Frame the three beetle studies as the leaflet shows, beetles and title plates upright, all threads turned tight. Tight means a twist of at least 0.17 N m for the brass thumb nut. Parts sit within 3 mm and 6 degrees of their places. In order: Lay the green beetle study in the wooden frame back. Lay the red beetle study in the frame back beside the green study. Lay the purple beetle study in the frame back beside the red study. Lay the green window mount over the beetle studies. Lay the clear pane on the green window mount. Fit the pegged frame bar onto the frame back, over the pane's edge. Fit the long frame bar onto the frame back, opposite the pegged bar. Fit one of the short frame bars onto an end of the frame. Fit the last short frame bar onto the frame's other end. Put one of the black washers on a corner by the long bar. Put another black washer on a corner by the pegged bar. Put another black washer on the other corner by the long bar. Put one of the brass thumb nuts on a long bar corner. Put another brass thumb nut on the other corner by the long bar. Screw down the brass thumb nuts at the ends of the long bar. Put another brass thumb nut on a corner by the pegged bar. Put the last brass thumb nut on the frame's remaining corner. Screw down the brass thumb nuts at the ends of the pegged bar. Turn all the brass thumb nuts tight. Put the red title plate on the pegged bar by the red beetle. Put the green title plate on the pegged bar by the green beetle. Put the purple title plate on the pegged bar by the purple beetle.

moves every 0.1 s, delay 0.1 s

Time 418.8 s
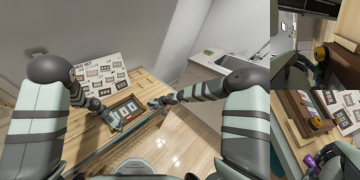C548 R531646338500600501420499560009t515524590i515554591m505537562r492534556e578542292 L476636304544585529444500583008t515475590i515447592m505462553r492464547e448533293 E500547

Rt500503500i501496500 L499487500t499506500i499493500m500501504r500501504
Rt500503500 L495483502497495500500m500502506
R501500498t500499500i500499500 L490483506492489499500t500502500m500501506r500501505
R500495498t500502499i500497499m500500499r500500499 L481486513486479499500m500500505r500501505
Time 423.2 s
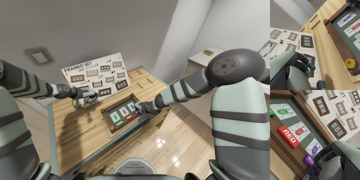C548 R505637324498600502440497580007t515525590i515551592m505538553r492536547e555529290 L432618333500600501442501418017t514481590i514440592m505464562r492466556e431517276 E500547

R500498499t500498500
R500493499t499494501i499505500
R501486498t499494501i499507500m500499504r500499504
R502477495t499496500m500498506r500498505
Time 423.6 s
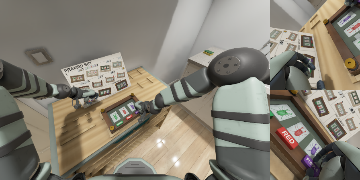C548 R504635324498600503440497580012t515521591i515555592m505538553r492536547e555528289 L432618333500600501442501418017t514481590i514440592m505464562r492466556e431517275 E500547

R504470492m500499507r500498506
R507462487m500500505r500499505
R508459483m500501504
R507465484
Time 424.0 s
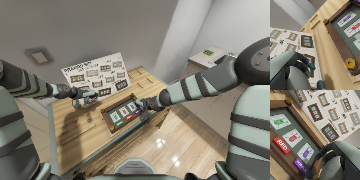C548 R506621321498600503440497580017t514519591i514560592m505536560r492533554e559519280 L432618333500600501442501418017t514481590i514440592m505464562r492466556e431517275 E500547

R506475488m500500502
R504487494
hold
hold
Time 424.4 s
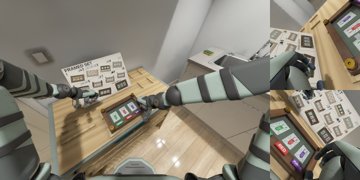C548 R508613317498600503440497580017t514519591i514560592m505536562r492533555e563512271 L432618334500600501442501418017t514481590i514440592m505464562r492466556e431517276 E500547

R500500499
hold
hold
hold
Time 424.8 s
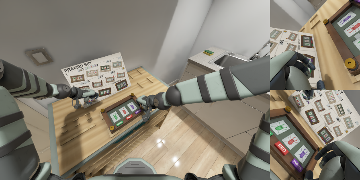C548 R508613317498600502440497580017t514519591i514560592m505536562r492534555e563512270 L432618333500600501442501418017t514481590i514440592m505464562r492466556e431517276 E500547

hold
R500499499
hold
hold
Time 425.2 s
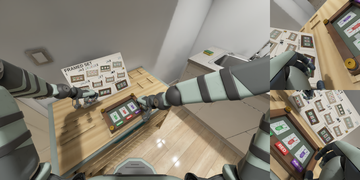C548 R508613317498600502440497580017t514519591i514560592m505536562r492534555e563512270 L432618333500600501442501418017t514481590i514440592m505464562r492466556e431517276 E500547

hold
hold
hold
hold
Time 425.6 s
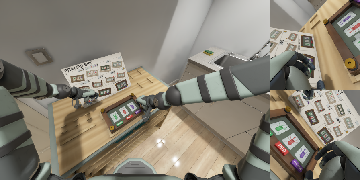C548 R508613317498600502440497580017t514519591i514560592m505536562r492534555e563512270 L432618333500600501442501418017t514481590i514440592m505464562r492466556e431517276 E500547

done
